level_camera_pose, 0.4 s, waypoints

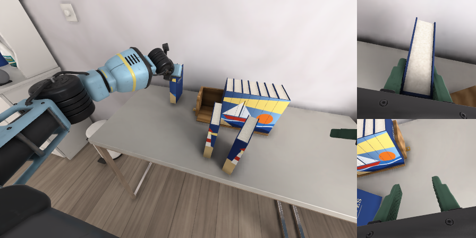R 405 238 200, 23 68 69, 95 0 -31, 52. L -17 297 665, 26 58 77, 95 0 -31, 35. Base. Head 17 42. Camera 464, 0 67 74, 100 0 0
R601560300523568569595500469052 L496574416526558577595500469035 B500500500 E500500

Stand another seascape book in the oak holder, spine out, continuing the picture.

R601559300523568569595500469052 L508546396527557578595498469024
